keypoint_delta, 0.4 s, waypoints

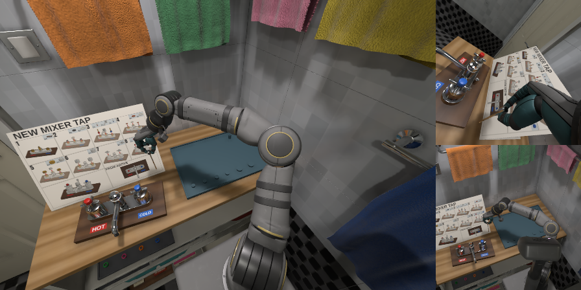R -242 442 428, 0 100 0, -100 0 8, 2, tips 13 30 104, 13 51 105, 6 38 52. Base. Camera 623, 0 69 72, 100 0 0

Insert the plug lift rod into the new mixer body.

R393506412493500507504500491t501508497i501491497m500500500 B500500500
